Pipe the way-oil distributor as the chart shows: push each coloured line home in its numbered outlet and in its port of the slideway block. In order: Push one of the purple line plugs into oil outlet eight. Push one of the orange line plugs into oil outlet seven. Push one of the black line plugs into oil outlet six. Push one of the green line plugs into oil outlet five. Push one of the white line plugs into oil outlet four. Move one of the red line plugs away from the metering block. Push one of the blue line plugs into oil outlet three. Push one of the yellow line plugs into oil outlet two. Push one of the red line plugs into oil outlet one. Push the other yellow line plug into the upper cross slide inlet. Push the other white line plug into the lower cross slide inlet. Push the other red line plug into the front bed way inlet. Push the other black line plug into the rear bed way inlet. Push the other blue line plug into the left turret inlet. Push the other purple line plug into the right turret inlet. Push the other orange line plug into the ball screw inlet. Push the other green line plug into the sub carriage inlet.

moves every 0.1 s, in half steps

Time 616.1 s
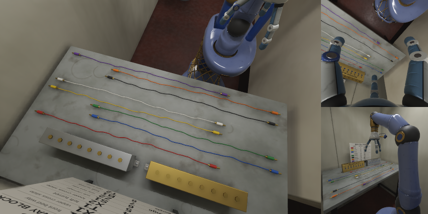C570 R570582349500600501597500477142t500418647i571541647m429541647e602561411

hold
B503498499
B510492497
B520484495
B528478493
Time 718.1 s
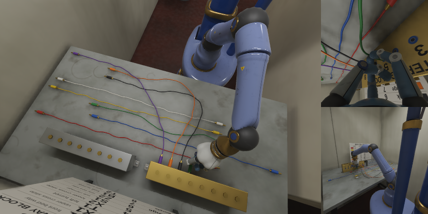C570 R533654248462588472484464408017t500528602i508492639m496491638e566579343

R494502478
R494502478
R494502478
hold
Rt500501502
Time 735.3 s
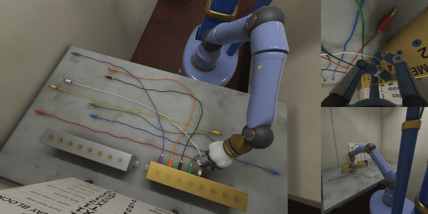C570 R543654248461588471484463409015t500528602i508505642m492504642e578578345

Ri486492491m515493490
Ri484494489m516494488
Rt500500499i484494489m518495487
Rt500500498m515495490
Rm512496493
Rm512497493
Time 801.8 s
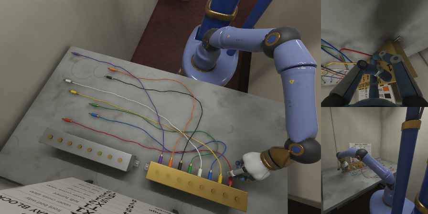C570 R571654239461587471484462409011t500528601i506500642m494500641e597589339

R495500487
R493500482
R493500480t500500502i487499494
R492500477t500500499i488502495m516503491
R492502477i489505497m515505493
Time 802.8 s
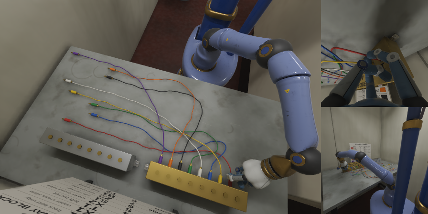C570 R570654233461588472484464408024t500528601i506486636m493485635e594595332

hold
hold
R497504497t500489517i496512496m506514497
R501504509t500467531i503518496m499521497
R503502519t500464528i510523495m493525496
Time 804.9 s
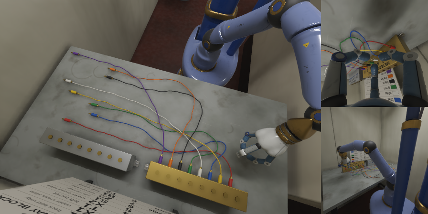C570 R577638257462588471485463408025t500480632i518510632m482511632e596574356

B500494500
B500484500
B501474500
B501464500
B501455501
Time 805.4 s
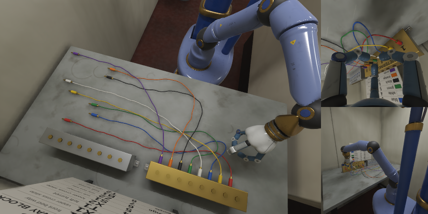C570 R567638259461588471485463408025t500480632i518510632m482511632e585575359

B501448501
B501442500
B501439500
B501437501
B501438501
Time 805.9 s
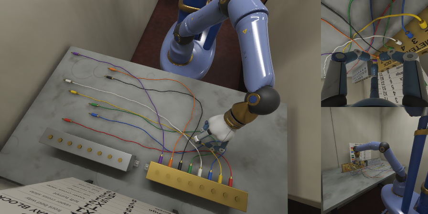C570 R537638268462588471485463408025t500480632i518510632m482511632e556575367

B501441500
B501445500
B501452500
B500460500
B500471500
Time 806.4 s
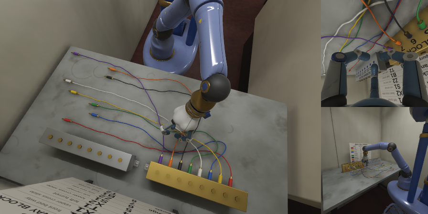C570 R512638275462588471485463408025t500480632i518510632m482511632e529575375

B500482500
B500492500
hold
hold
hold
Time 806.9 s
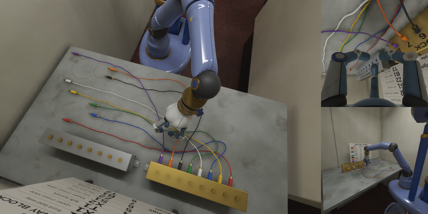C570 R506638277462588471485463408025t500480632i518510632m482511632e524575376

hold
R484502508500502500500
R465504516501508498500
R445504527500518496500
R431506534498528495500
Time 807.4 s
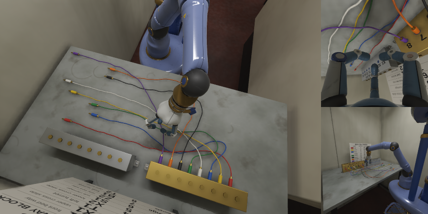C570 R497639282461588474475463410025t500480632i518510632m482511632e522573378

R412508543498536495500
R397510548497540492500
R391512552497544492500
R391510552496544494500
R392510550496544494500
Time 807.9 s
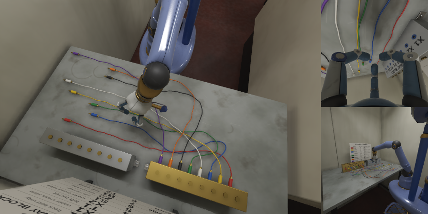C570 R469642295459590486441462429025t500480632i518510632m482511632e515569382

R390512551494546493500
R392512550493546495500
R391510552495544496500e480504485
R392510550493544495500
R393512548493544497500
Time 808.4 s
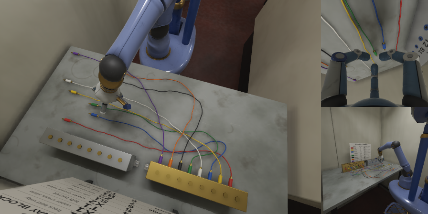C570 R442645308461592497417463458025t500480632i518510632m482511632e508569379

R390512551492544499500
R390510551492544499500
R392510550492544499500
R393514548493542501500
R396520547493542501500
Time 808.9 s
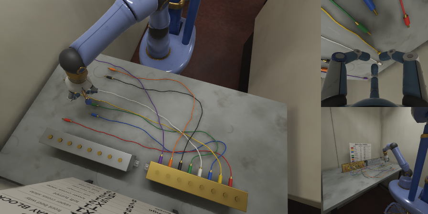C570 R413649323463593506407463498025t500480632i518510632m482511632e497573371

R406526543493538501500
R423534535492534503500
R442538525494528504500
R462534519497518503500
R476528511497510501500
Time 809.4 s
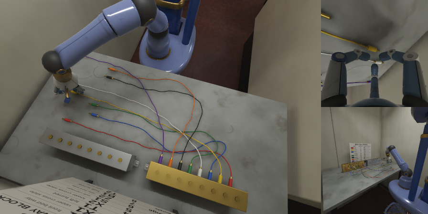C570 R394658332465593512411463527025t500480632i518510632m482511632e486581362

R489516506497504501500
hold
hold
hold
Rt500506503
R500500500t500512505i499500501
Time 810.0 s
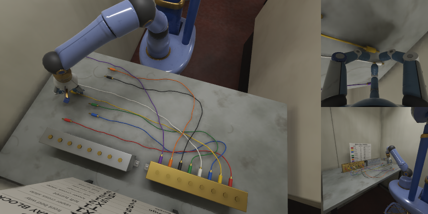C570 R392660332465593511412463529024t500481633i518510632m482511632e485581362

Rt500518497
Rt500523486
Rt500522485
Rt500520483
Rt500518482
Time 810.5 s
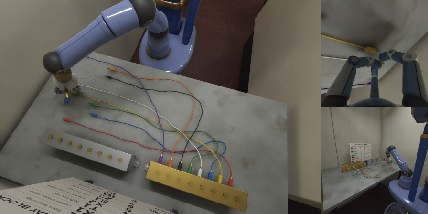C570 R392660332465593511412463529019t500512621i517510633m482511632e485581362

Rt500516481
Rt500511486
hold
hold
R501502498t500500498
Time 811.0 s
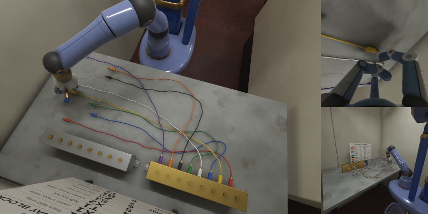C570 R392660332465593511412463529029t500528602i517510633m482511632e485581362

R503504497t500500499
R506506496
R508508497t500500501
R508510497500498500500t500500502
R508508497
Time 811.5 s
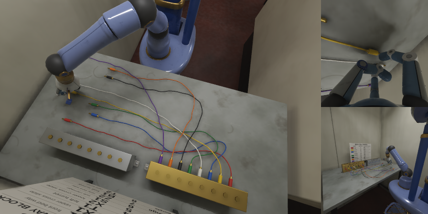C570 R394661332464593511412463529029t500528601i517510633m482511632e486582361

R508508497t500500498
R506508496500498500500
R506508496
R505508498
R505510498
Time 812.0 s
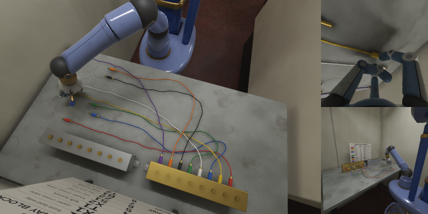C570 R396664331464593511411463527029t500528599i517510633m482511632e487582361

R505510498t500500501
R505510498
R503510499t500500502
R500510500502498501500t500500502
R500508500
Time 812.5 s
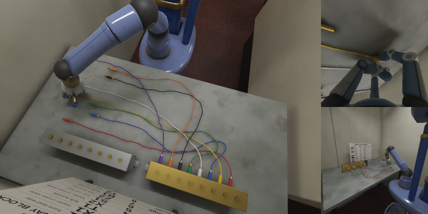C570 R397667330464593511411462527029t500528602i517510633m482511632e487583360

R500506500500500500500t500500498
R500506500
R500508500
R500506500
R499506502
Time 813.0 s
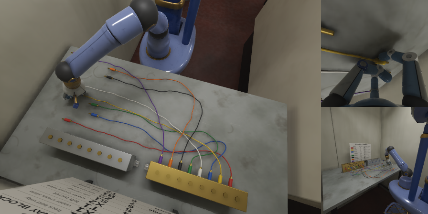C570 R397669330464593511411462527029t500528599i517510633m482511632e487583359

R499506502t500500501
R500508500
R500498500t500500501
R500498500t500500502
hold
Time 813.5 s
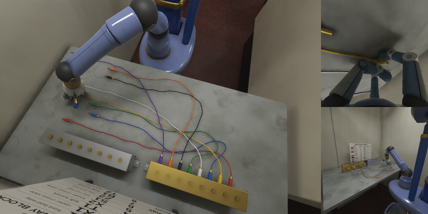C570 R396669330464593511411462527030t500528601i517510633m482511632e487583359

Rt500500499
Rt500499497
hold
Rt500500499
R500498500
R500496500
Rt500500501
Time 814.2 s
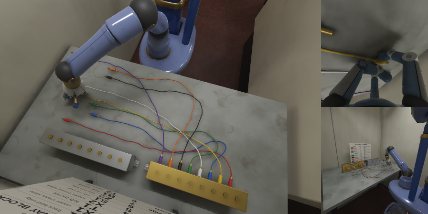C570 R396669330464593511411462527029t500528599i517510633m482511632e487583359

Rt500500502
hold
hold
Rt500500498i495497501m505497501
Ri491495495m508495496
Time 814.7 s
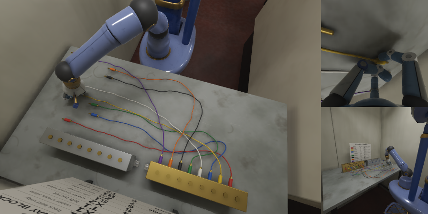C570 R396669330464593511411462527027t500528600i515509633m484510633e487583359

Ri491495495m508495496
Ri491494493m509495494
Ri490496492m510496493
Rt500500501m510497494
Ri490499493
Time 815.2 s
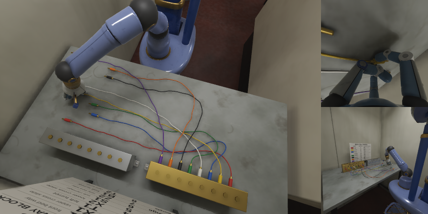C570 R396669330464593511411462527021t500528599i513503630m486506631e487583359

Rt500500502i490501494
Rt500500502
Ri490501495
hold
hold
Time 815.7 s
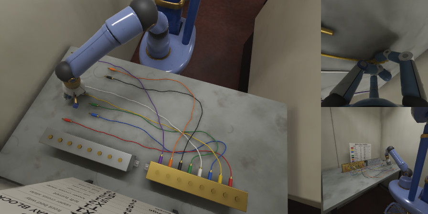C570 R396669330464593511411462527021t500528602i513503630m486506631e487583359

R500482500500498500500
R502464501498496499500
R510444496496484500500
R523436486494468500500
R550446469492458499500
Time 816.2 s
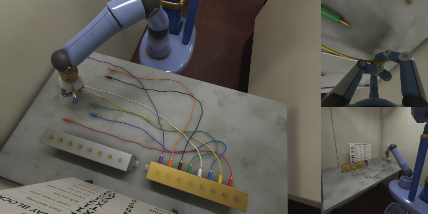C570 R399658328463593504409463516021t500528602i513503630m486506631e489577367

R575466451490452498500
R591484443491448496500
R594494442491446496500
R592498441490448494500
R595500440490448492500
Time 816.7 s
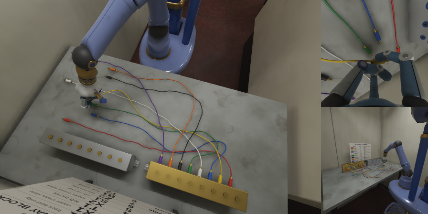C570 R425653311472593477411466471021t500528602i513503630m486506631e494568381

R593500439490448492500
R593498439490448492500
R592500441493448491500
R592500441493448491500
R594500437494446489500
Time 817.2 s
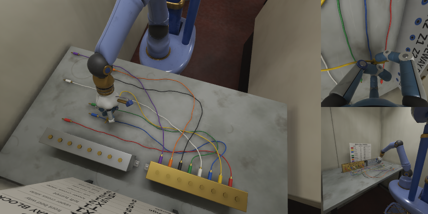C570 R448653296491592463430468437021t500528602i513503630m486506631e494566384

R591500438494448489500
R586502441496450488500
R580502443496454488500
R563508442498464490500
R542514446499478493500
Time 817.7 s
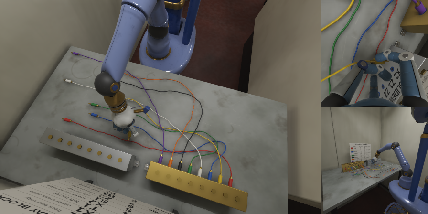C570 R472654278517591462461471413021t500528602i513503630m486506631e492571374

R518518458500490496500e500526459
R502516470
R498510484498500499500
R497504492
hold
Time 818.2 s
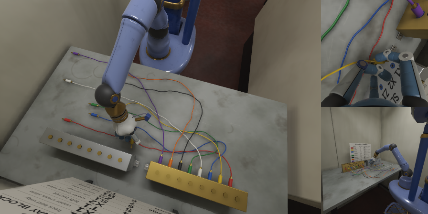C570 R473657272519591462463471412021t500528602i513503630m486506631e492576367

hold
hold
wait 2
R493498495495502502500
R488498488490502502500
R485498485490502504500
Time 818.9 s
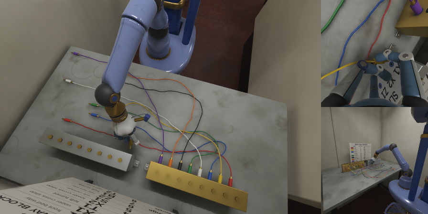C570 R472657271518589459463467413021t500528602i513503630m486506631e491576368

R485498485490504502500
R490500487493502501500
R493504491
R496504494
R496504494
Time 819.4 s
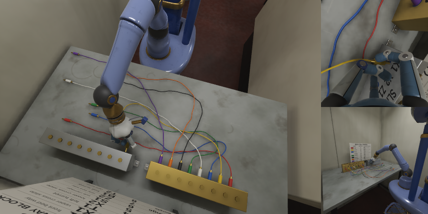C570 R469658268516588454462463415020t500528602i512503630m487505630e490576367

R496504494
R496504494
R500500494
R508494492
R508492490
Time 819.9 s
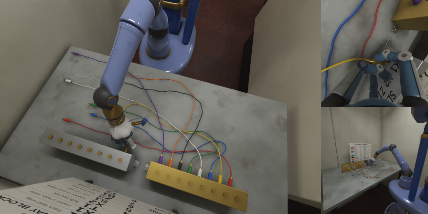C570 R469658266516587454462463415019t500528602i511501629m487503629e490577366

R507494488
R503496488
R498498488
R497500492
R499498493
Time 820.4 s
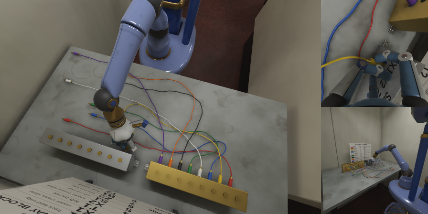C570 R470657264516588454462463415018t500528602i510502629m488502629e490578365

hold
R498498495
hold
hold
hold
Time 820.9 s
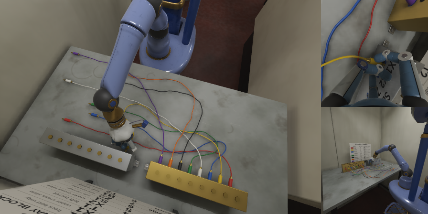C570 R470657264516587454462463415019t500528602i511501629m487501629e490578364

R503500503
R504500510
R509498521505500498500
R511498526510498496500
R508500523512496496500
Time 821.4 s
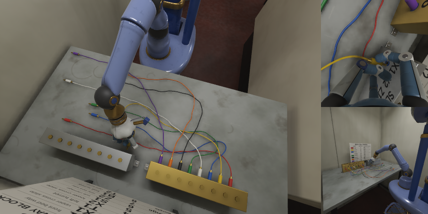C570 R471657268518589457462466414019t500528602i511504630m487503630e491577366

R504500517510496498500
R503500508
hold
R502500501502500501500
hold
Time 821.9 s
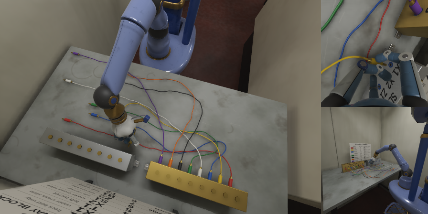C570 R472657270519590461463470412019t500528602i511504630m487503630e491577366

hold
hold
hold
R497498492505498498500
R496496483510496496500
R495498481510496496500
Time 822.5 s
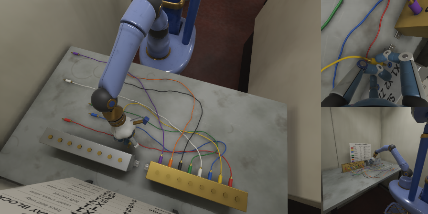C570 R472657269521592466464474410019t500528602i511504630m487503630e490579363

R494498482510496496500
R495502487
R495506491
R498506495
R496506494
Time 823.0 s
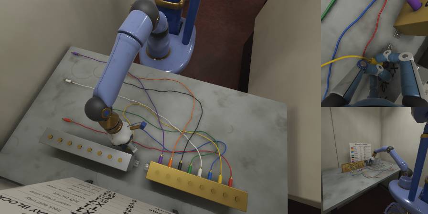C570 R471657266523593470465479409019t500528602i511504630m487503630e488584358

R495506496
R497504497
R498500495492502503500
R499496493485506505500
R500494494482506506500
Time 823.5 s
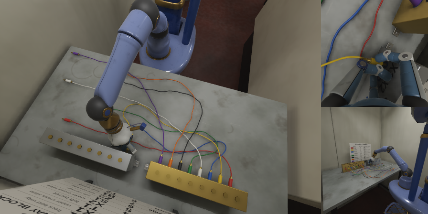C570 R470658264521592467464475410019t500528602i512503630m488503630e488583359

R499496493482506506500
R497498492483506504500
R497498492485506505500
R497500492
R498498495
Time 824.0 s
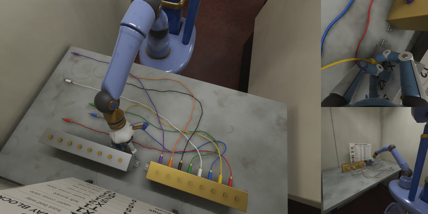C570 R470658262515587453461461416019t500528602i511503629m487502629e490579364

R498498495497500501500
R497498497
R497500497500500500500
hold
hold
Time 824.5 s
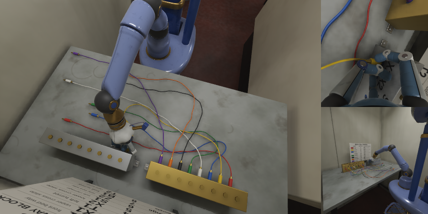C570 R470658262515586452462460417019t500528602i512502629m487502629e490579364

hold
Rt500500497i507504501m495503499
Ri509508506m491509506
Ri508510506m493512506
Rt500499498i507509505m494509505
Rt500499500i507510505m495508505
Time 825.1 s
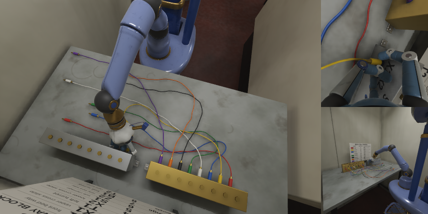C570 R470658262515586452461460417029t500528598i518508633m481508633e490579364

Rt500500501i507511504m496508504
Rt500501502i506511504m497507504
Rt500501503i505510504m498507504
Rt500501503i503509504m498506504
Ri501508503m499505503
Ri500508503m498504503
